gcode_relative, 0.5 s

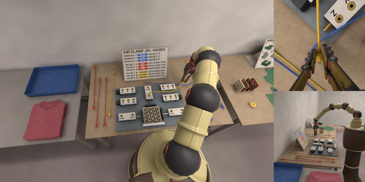R 598 -457 99, -5 6 -100, 82 57 0, 15. Base. Camera 46 164 1102, 49 -14 -86, -29 -96 0

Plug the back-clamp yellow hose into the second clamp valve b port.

G91 G1 X-0.4 Y0.2 Z0.4 A0.0 B0.0 C0.0 S0.0
